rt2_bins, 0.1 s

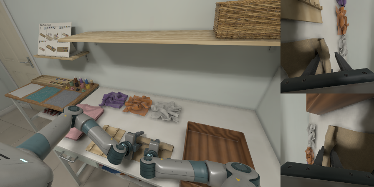R 598 -59 828, 85 8 -53, -53 1 -85, 24. L 589 42 845, 82 -10 -56, 56 0 83, 65. Base. Camera 101 -190 1533, 77 33 -54, 36 -93 -7

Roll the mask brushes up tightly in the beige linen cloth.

0 128 128 128 128 128 128 214 127 128 128 128 138 128 114 128 128 128
